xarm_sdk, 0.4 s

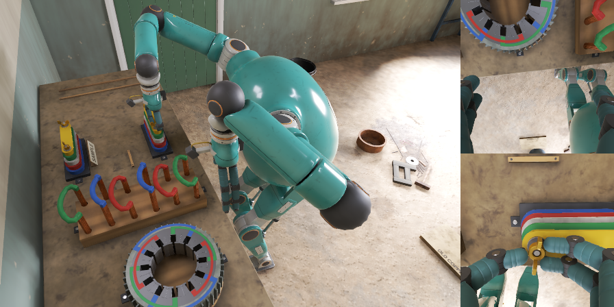R 410 -73 124, 0 0 -100, 21 -98 0, 13, tips 0 -18 129, 12 15 131, -12 10 131. L 269 357 271, 0 0 -100, 0 -100 0, 126, tips 0 75 145, 12 -74 147, -12 -74 147. Base. Camera 391 832 846, -20 -69 -70, -97 25 3
right.set_servo_cartesian([409.6, -73.1, 123.7, 179.9, -0.1, 12.0])
right.set_gripper_position(91)
right.move_thumb(0.0, -18.3, 129.4)
right.move_index(11.5, 14.5, 130.9)
right.move_middle(-11.5, 10.0, 130.7)
left.set_servo_cartesian([268.6, 356.9, 271.1, 180.0, 0.0, 0.0])
left.set_gripper_position(850)
left.move_thumb(0.0, 75.1, 145.4)
left.move_index(11.5, -74.1, 146.5)
left.move_middle(-11.5, -74.1, 146.5)
base.move(0.0, 0.0, 0.0)

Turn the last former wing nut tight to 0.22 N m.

right.set_servo_cartesian([420.0, -77.5, 129.0, 180.0, -0.1, 13.9])
right.set_gripper_position(414)
right.move_thumb(0.0, -41.4, 141.2)
right.move_index(11.5, 38.0, 140.8)
right.move_middle(-11.5, 37.9, 140.4)
left.set_servo_cartesian([268.7, 356.9, 271.1, 180.0, 0.0, 0.0])
base.move(-0.1, -0.1, 0.0)
